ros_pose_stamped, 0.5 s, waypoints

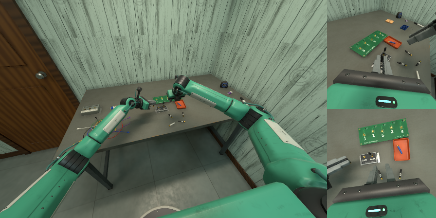R 737 -216 131, 50 3 -86, 7 -100 0, 24. L 777 -83 101, 46 -78 -43, -86 -50 0, 8. Camera 139 -19 591, 74 -16 -66, -21 -98 0
right_pose: {position: {x: 0.7369, y: -0.2158, z: 0.1307}, orientation: {x: -0.965, y: -0.033, z: -0.260, w: 0.009}}
right_gripper: {position: 0.0242}
left_pose: {position: {x: 0.7771, y: -0.0831, z: 0.1013}, orientation: {x: 0.733, y: -0.422, z: 0.463, w: 0.265}}
left_gripper: {position: 0.0075}

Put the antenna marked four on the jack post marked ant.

right_pose: {position: {x: 0.7369, y: -0.2157, z: 0.1307}, orientation: {x: -0.965, y: -0.033, z: -0.260, w: 0.009}}
left_pose: {position: {x: 0.7938, y: -0.1041, z: 0.0901}, orientation: {x: 0.618, y: -0.440, z: 0.533, w: 0.374}}
left_gripper: {position: 0.0000}
